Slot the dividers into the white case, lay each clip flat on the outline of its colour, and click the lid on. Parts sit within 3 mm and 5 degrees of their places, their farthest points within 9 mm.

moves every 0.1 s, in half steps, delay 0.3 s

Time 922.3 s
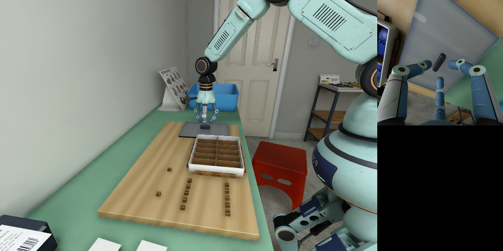C523 R518573450501600500518500598039t500473647i523514646m476513646e569452411

R498514499
R498528499500498500500
R498528499
R500522500
hold
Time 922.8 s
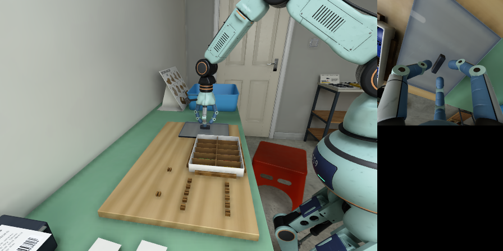C523 R518576450500600500517500598039t500473647i523514646m476513646e567454412

R500502500
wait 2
Rt500512500i490494500m510495500
hold
Rt500513500i490494500m510494500
Rt500501500i495497500m505497500
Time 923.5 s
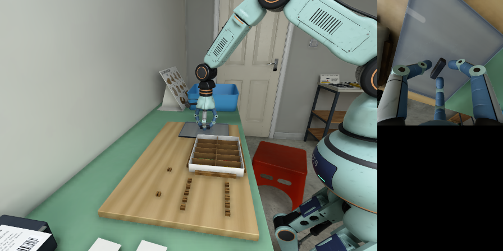C523 R518579450500600500517500599039t500473647i523514646m476513646e566456413

Rt500499499i500500499m505497499
R500502500t500512494i487492493m513492493
Rt500523488i477486484m523487484
Rt500530482i468481474m531482474
Rm529481475
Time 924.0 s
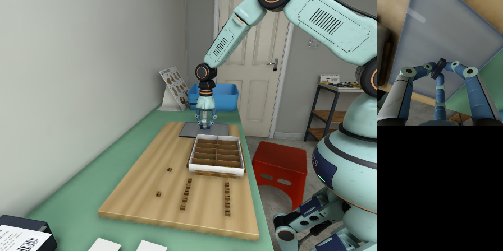C523 R518579450500600500517500599020t500482648i515509648m485509647e566455413

Rt500527484i473481477m527480477
Ri474480478
hold
hold
R500478500t500526484i475480478m525480478
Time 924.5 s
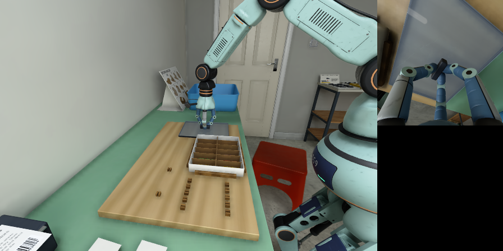C523 R518579450500600500517500599011t500486646i509509645m490509645e566456413

R501456498501498498500
R501442485501492498500i476480479m524480479
R502442471500482500500
R503458461500470500500
R503476454498460499500t500526484i477480480m523480480
R502488450498458499500
